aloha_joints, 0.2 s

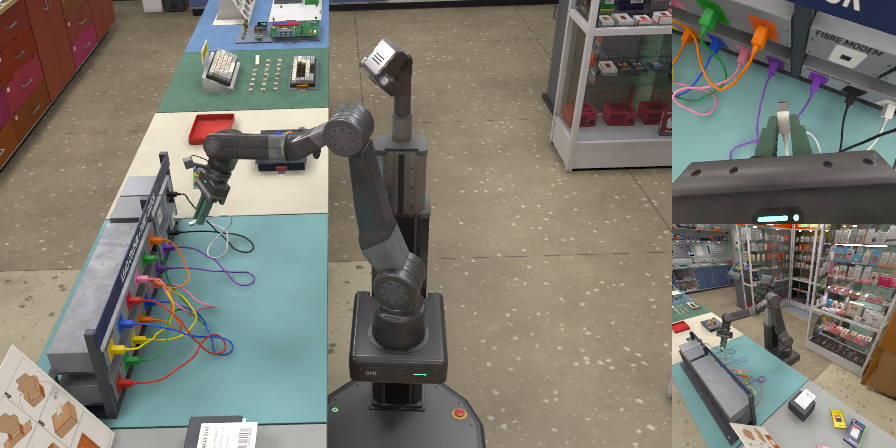R joints 104 24 72 23 64 -52, -58 -544 161, 26 -42 -87, -85 -52 -1, 15. Torso joints 315. Base. Camera 1596 -13 1228, -83 -8 -54, -8 100 -3
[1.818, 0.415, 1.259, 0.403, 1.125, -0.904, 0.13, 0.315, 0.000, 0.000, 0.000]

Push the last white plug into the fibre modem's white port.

[1.780, 0.475, 1.179, 0.245, 1.026, -0.520, 0.00, 0.315, 0.000, 0.000, 0.000]
